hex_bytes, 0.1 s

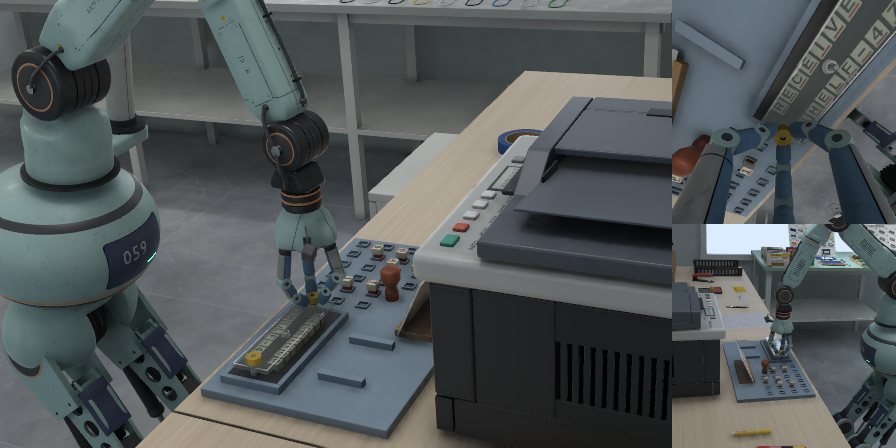R -106 750 1371, -1 100 1, -91 -1 41, 16, tips 0 -17 146, 14 7 146, -14 8 145. Base. Camera 811, -4 42 91, 100 9 0

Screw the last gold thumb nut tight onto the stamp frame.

8008017FB8048017D2FBA7FA79F82D8608418337B284082D800800800
